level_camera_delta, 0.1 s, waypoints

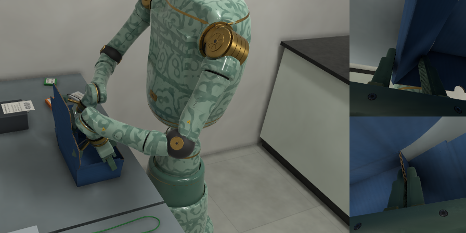R -300 896 1237, -48 86 -17, -34 -1 94, 2. L -115 885 1095, 31 92 22, -48 -5 87, 35. Base. Camera 945, 6 52 85, 99 -12 0

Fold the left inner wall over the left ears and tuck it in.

R498501499500500500498 L498501499500500500493 B501500500
